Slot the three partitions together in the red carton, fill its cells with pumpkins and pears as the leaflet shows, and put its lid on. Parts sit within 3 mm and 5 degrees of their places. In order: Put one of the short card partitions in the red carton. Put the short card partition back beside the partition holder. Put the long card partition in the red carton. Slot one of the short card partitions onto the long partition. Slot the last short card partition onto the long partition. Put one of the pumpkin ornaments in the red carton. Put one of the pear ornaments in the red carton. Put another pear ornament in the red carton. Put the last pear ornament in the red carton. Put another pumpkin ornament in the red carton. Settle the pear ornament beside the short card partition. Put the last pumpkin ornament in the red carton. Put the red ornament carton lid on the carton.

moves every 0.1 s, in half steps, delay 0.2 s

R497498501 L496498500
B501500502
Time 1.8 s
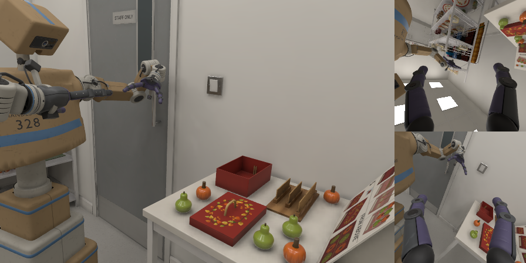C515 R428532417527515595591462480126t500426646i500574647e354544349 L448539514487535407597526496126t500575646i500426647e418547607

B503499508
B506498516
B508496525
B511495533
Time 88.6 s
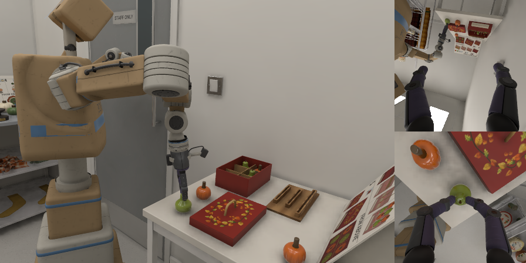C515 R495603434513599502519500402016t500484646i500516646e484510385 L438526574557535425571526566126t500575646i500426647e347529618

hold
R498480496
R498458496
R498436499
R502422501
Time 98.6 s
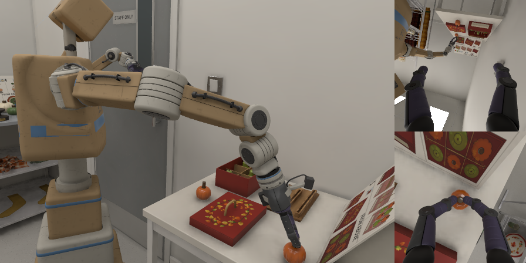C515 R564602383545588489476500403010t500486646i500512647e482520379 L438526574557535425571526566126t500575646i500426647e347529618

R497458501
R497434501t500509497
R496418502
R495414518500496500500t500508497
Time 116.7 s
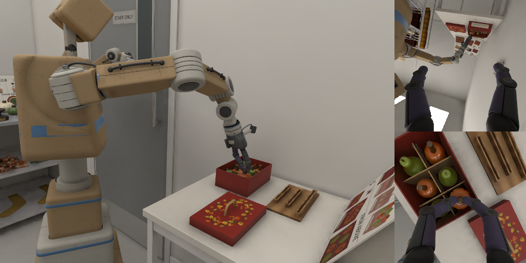C515 R548597471537593509534496406007t500487646i500511646e492511423 L438526574557535425571526566126t500575646i500426647e346529618

R499512497e502510505
R497502498t500506497i500492497
Rt500502499i500497499
Rt500499500i500501500
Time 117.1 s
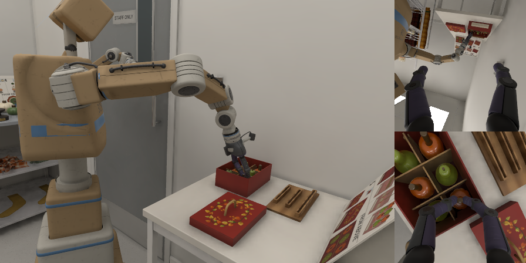C515 R548601471537593510534496406007t500487646i500511646e493513424 L438526574557535425571526566126t500575646i500426647e346529618

R499498497t500497500i500503500
Rt500497500
hold
Rt500499500
Rt500501500
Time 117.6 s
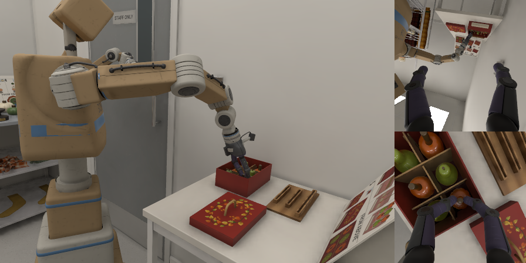C515 R548601471537593510535496406013t500484645i500514646e493513424 L438526574557535425571526566126t500575646i500426647e347529618

Rt500501500
hold
hold
hold
hold
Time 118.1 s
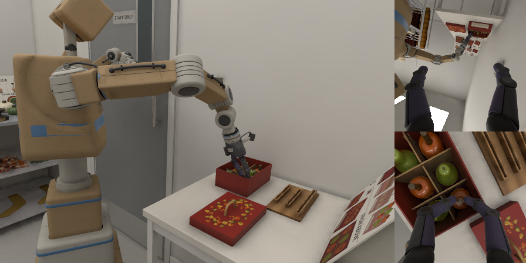C515 R548601471537593510535496406013t500485645i500515646e493513424 L438526574557535425571526566126t500575646i500426647e347529618

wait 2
R499476497
R498452496
R496432491502512504500
R494424483504526509500t500497500i500503500
R491444472506546515500
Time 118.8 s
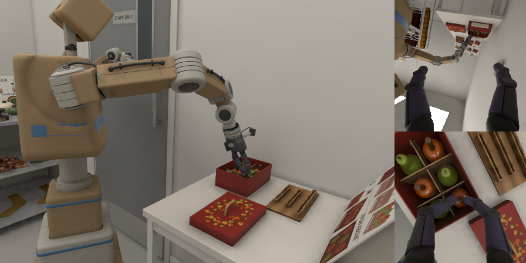C515 R548595470537593510534496406013t500485645i500515646e492510423 L438526574557535425571526566126t500575646i500426647e347529618

R487472463507562520500
R485492457508570523500
R483496456507572525500
R483496456508570523500
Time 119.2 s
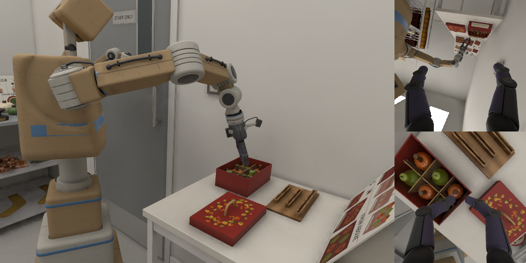C515 R546586463526597501491504400019t500482645i500517646e491505424 L438526574557535425571526566126t500575646i500426647e347529618

R484496454510572522500e499502518
R483496453511570520500e500500504
R484494452514572520500e501500487
R484496452516572516500e502500464
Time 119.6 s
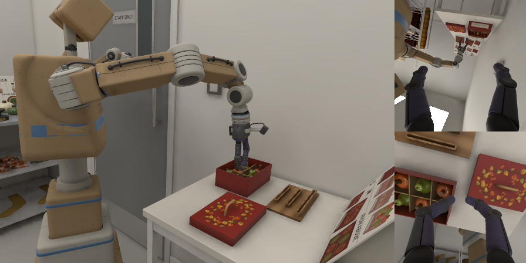C515 R542585454510600499442505419019t500482645i500518646e491506425 L438526574557535425571526566126t500575646i500426647e346529618

R484496452518570513500e500498443
R481496452519570511500e496502422
R480496454521572507500e491506410
R481498452523570504500e482510398
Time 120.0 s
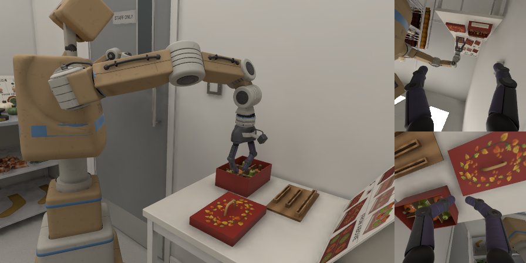C515 R539585445502599510409506460019t500482645i500518646e491505412 L438526574557535425571526566126t500575646i500426647e346529618

R481496452524570502500e474514396
R480496454524572502500e466522398
R479496456523572499500e460528404
R481498457523568499500e455532410
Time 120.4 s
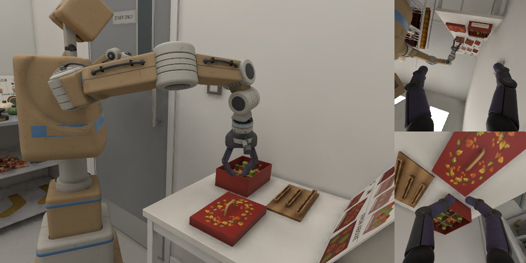C515 R536584437508597522400507505019t500482645i500518646e487507394 L438526574557535425571526566126t500575646i500426647e346529618

R482496460523564499500e454530423
R486498469519550499500
R490496478512534500500
R494498490506518501500
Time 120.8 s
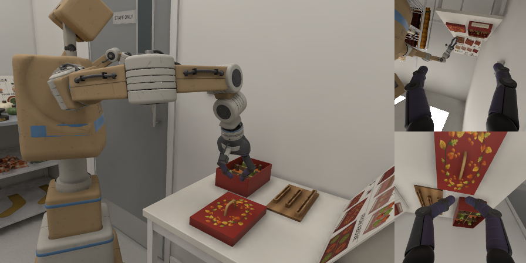C515 R533584428523592531416502555019t500482645i500518646e476514372 L438526574557535425571526566126t500575646i500426647e346528618

R498498496
hold
hold
hold
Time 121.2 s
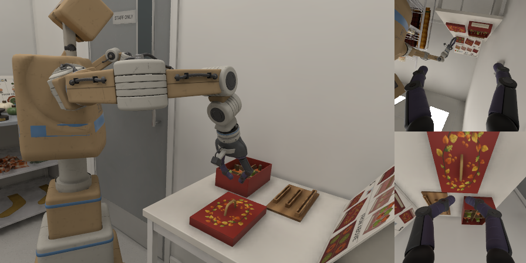C515 R532584427525591532421500561019t500482645i500518646e474515370 L438526574557535425571526566126t500575646i500426647e346528618

hold
R497498501
hold
hold
R497496501
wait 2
R496514495
R492530491501502498500
R489544487
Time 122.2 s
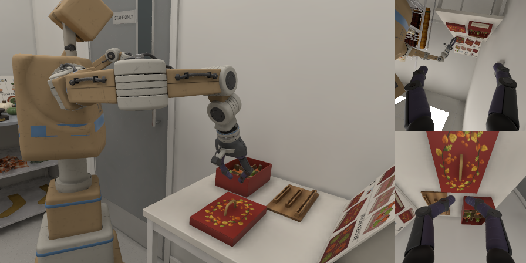C515 R532585427525591532421500561019t500482645i500518646e474516369 L438526574557535425571526566126t500575646i500426647e346528618

R487550486
R491548488
R495542493t500504500i500496500
R496538495
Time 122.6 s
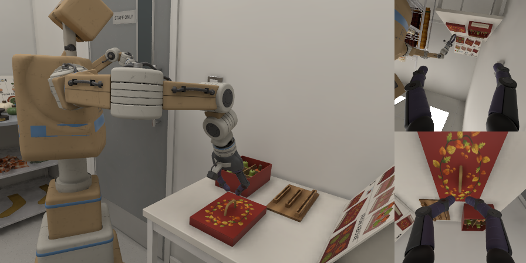C515 R530595424525591532422500562019t500482645i500518646e472520367 L438526574557535425571526566126t500575646i500426647e346528618

R497530498i500496500
R497516498t500504500i500495500
hold
R498498499t500504500i500495500
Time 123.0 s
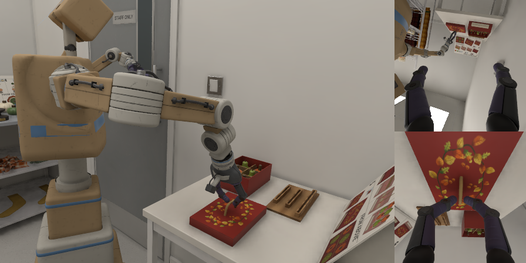C515 R530602424525591532422500562010t500486645i500513646e473522367 L438526574557535425571526566126t500575646i500426647e346528618

Rt500504500i500495500
Ri500500499
Rt500501499i500495498
R497494501t500505497i500489495
R497480501t500509495i500483492
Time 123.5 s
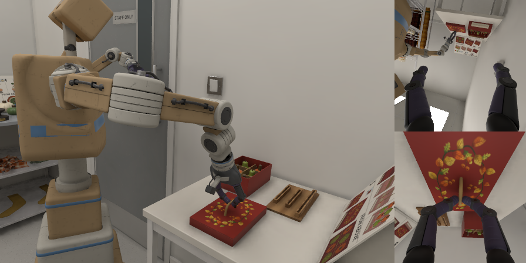C515 R530602424526591532422500562005t500490646i500511647e473522367 L438526574557535425571526566126t500575646i500426647e346528618

R498460499i500485493
R498438499t500510496
R497422501
R500416504e504468509
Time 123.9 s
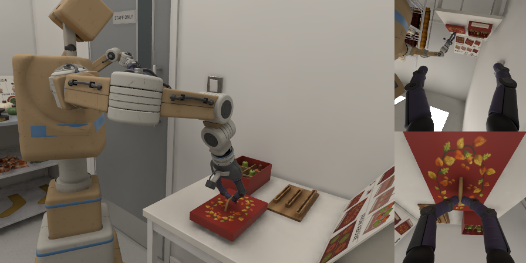C515 R530595424526591532422500562002t500490645i500509646e472520366 L438526574557535425571526566126t500575646i500426647e346528618

R506420510e510464515
R521438535
R537460560
R550480579
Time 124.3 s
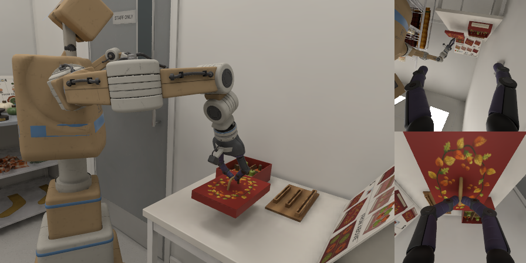C515 R531581426526591532422500562002t500490645i500509646e472516367 L438526574557535425571526566126t500575646i500426647e346528618

R552490587
R554496588
R554498588
R554498588
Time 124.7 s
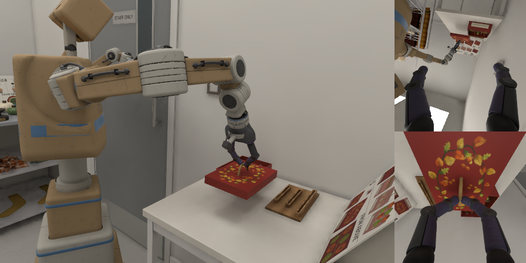C515 R542577442525591532421500562002t500490645i500509646e482511382 L438526574557535425571526566126t500575646i500426647e346528618

R553498585
R550498581
R546498572
R537496556
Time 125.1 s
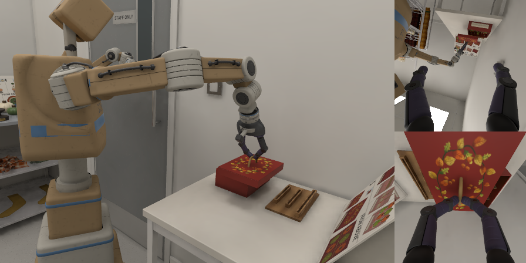C515 R554578463524591532421499562002t500490645i500509646e492509410 L438526574557535425571526566126t500575646i500426647e346528618

R523498536499502497500
R512496516
R503496502
hold
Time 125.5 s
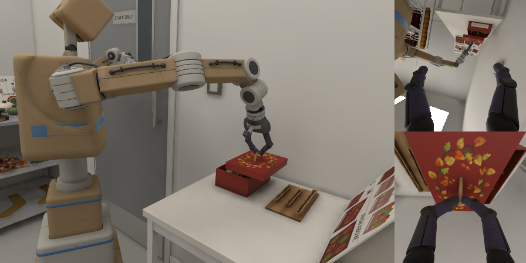C515 R560578472525591532422500562002t500490645i500509646e492510427 L438526574557535425571526566126t500575646i500426647e346529618

hold
hold
hold
hold
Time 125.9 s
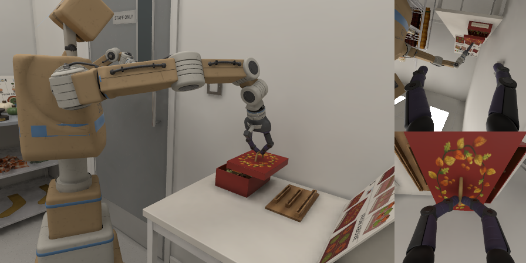C515 R561577472526591532422500562002t500490645i500509646e492510427 L438526574557535425571526566126t500575646i500426647e346529618

R494498494
hold
hold
hold
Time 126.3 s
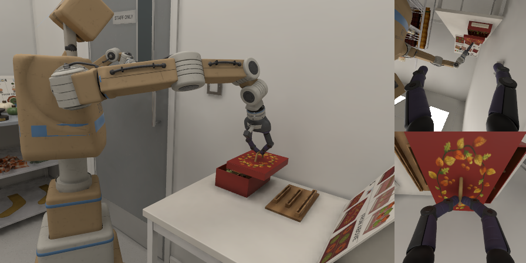C515 R561578472526591532422500563002t500490645i500509646e492510427 L438526574557535425571526566126t500575646i500426647e346529618

R490502510
R481506526501500498500
R474510538
R470512545503498499500
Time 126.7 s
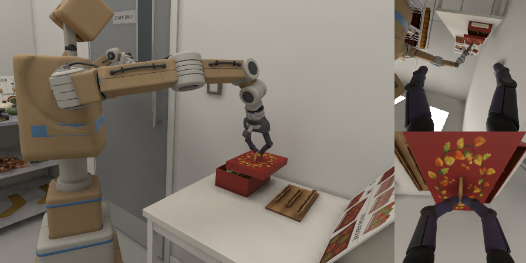C515 R560578474526591532422500562002t500490645i500509646e492510427 L438526574557535425571526566126t500575646i500426647e346529618

R470512549
R472510546
R479512529501500498500
R487514515
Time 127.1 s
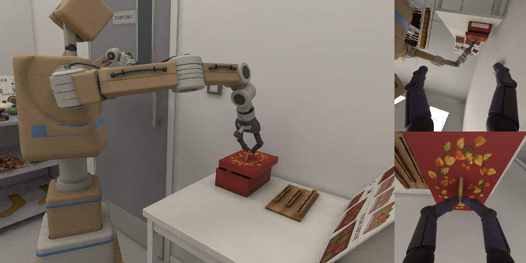C515 R553581485526591533421500562002t500490645i500509646e492512428 L438526574557535425571526566126t500575646i500426647e346529618

R494508503
hold
R498498496
hold
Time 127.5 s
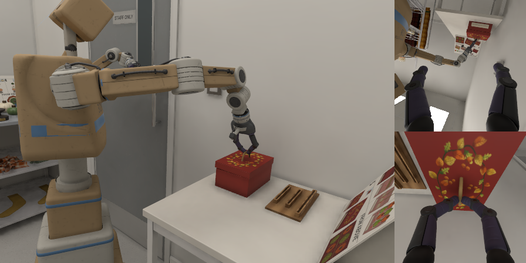C515 R552583488527590533421501562002t500490645i500509646e492514428 L438526574557535425571526566126t500575646i500426647e346529618

hold
hold
hold
hold
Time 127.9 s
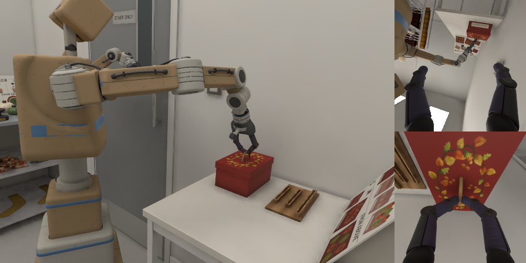C515 R552584488527590533421501562002t500490645i500509646e492514428 L438526574557535425571526566126t500575646i500426647e346529618

R500496496
hold
R498498496
hold
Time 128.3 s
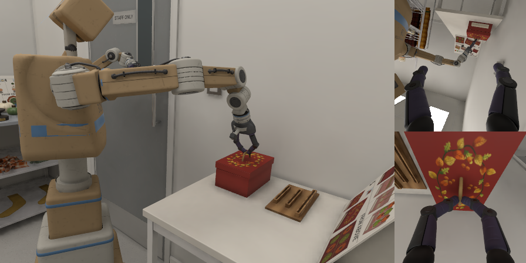C515 R552583488527590533421501562002t500490645i500509646e492514429 L438526574557535425571526566126t500575646i500426647e346529618

R497500498
R497504498
R498508496t500510495i500487494
R498510496
R496510495
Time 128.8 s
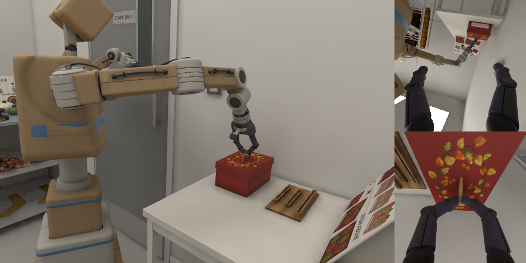C515 R552584488527590533421501562002t500490645i500509646e492514429 L438526574557535425571526566126t500575646i500426647e346529618

R496508495
R498508496
R497510498
R497510498
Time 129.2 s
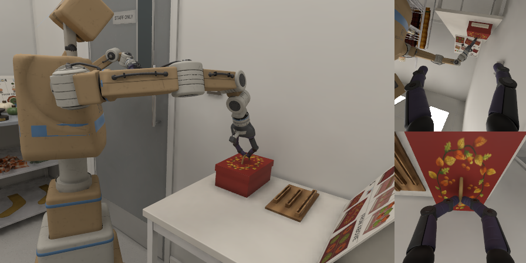C515 R552587488527590533421501562002t500491645i500509646e493516428 L438526574557535425571526566126t500575646i500426647e346529618

R497508498
R498508496
hold
R498500496
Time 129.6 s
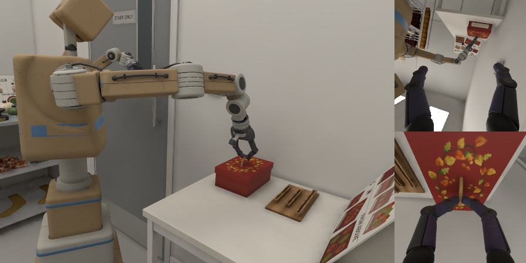C515 R552589488527590533421501562002t500491645i500509646e493517428 L438526574557535425571526566126t500575646i500426647e346529618

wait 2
Rt500505498i500492497
Rt500501500i500499500
Rt500498500i500502500
Rt500496500i500504500
Rt500493500i500507500
Rt500493500i500507500
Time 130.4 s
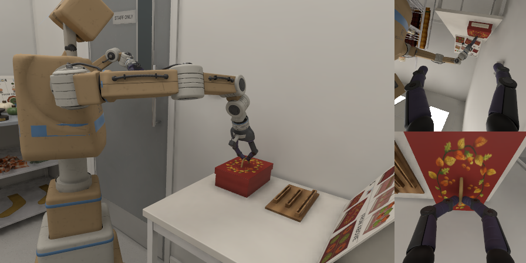C515 R552590488527590533421501562006t500489645i500511646e493518428 L438526574557535425571526566126t500575646i500426647e346529618

Ri500505500
hold
R498492496t500495501i500506500
R498478496t500495501
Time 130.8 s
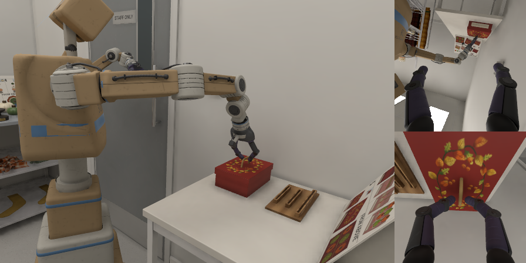C515 R552590488527590533421501562019t500482645i500517646e493518428 L438526574557535425571526566126t500575646i500426647e346529618

R490460494e496470500
R479444488
R465440480
R455444474
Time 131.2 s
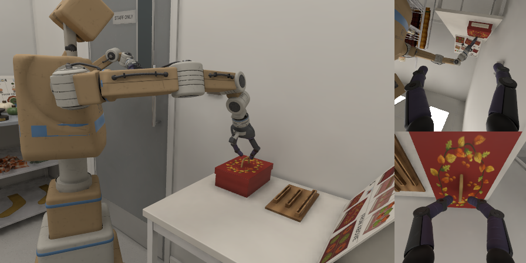C515 R552586488527590533421501562029t500477646i500522646e493515427 L438526574557535425571526566126t500575646i500426647e346529618

R455456474
R465468480
R477480487
R488490493
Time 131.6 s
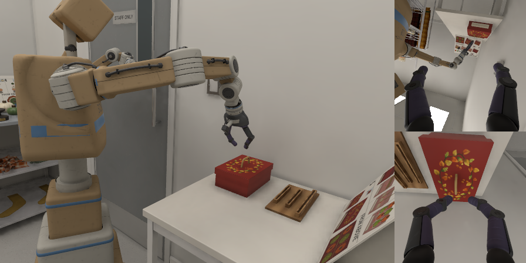C515 R543574483528590533422501562030t500477646i500523646e492507415 L438526574557535425571526566126t500575646i500426647e346528618

hold
hold
hold
hold
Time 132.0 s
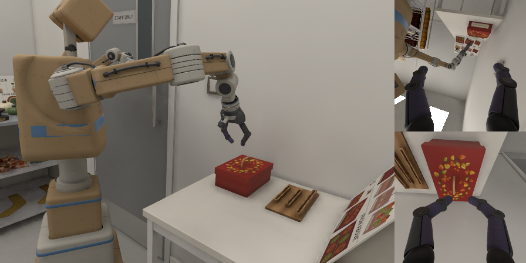C515 R541573482527590533421501562030t500477646i500523646e491506414 L438526574557535425571526566126t500575646i500426647e346528618

hold
hold
hold
hold
